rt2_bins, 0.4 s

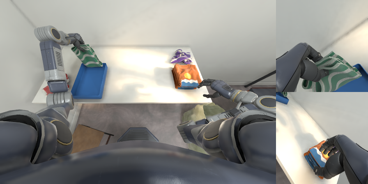R 364 -392 178, 32 19 -93, 81 46 37, 44, tips 15 17 124, 21 76 126, 4 77 126, -13 77 122, -27 79 109. L 663 378 245, 21 0 -98, -98 0 -21, 7, tips 16 -30 126, 23 -52 126, 5 -52 126, -13 -49 123, -28 -48 109. Base. Head 0 62. Camera 98 0 666, 47 0 -88, 0 -100 0

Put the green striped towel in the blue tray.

0 128 128 128 128 128 128 137 128 128 128 128 128 128 128 128 128 128 128 128 128 128 128 130 135 122 128 128 128 255 128 128 128 128 128 128 128 128 128 128 128 128 128 128 128 128 128 128 128 128
